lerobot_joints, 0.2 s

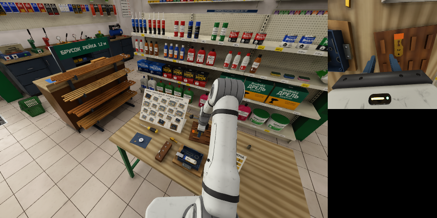R joints 15 47 99 0 33 -82, 597 -144 83, 0 0 -100, 92 -40 0, 40. Torso joints 602. Base. Camera 9 148 824, 77 -2 -64, -3 -100 0
{"j1.pos": 15.1, "j2.pos": 47.4, "j3.pos": 99.2, "j4.pos": 0.3, "j5.pos": 33.3, "j6.pos": -82.1, "grip.pos": 36, "t1.pos": 602.0, "forward.pos": 0.0, "left.pos": 0.0, "turn_left.pos": 0.0}

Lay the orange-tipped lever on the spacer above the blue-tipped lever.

{"j1.pos": 15.8, "j2.pos": 52.3, "j3.pos": 89.1, "j4.pos": 0.3, "j5.pos": 38.1, "j6.pos": -84.2, "grip.pos": 36, "t1.pos": 602.0, "forward.pos": 0.1, "left.pos": 0.0, "turn_left.pos": 0.0}
